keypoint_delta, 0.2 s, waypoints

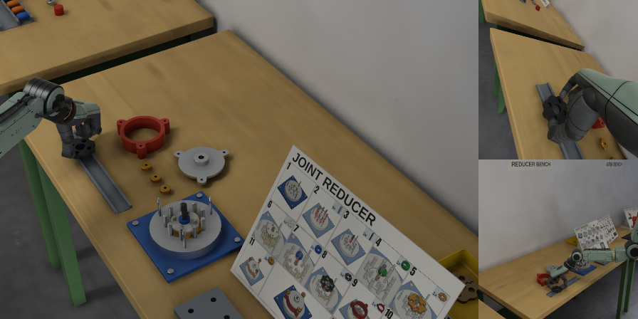R -388 1132 1358, 0 100 0, 32 0 95, 37, tips 20 17 138, 20 95 139, 8 53 80, -13 49 72. Base. Camera 1975, 0 66 76, 100 0 0

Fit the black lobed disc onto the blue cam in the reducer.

R500494499505500511495500485t502521495i503481495m500501496r500502496 B500500500
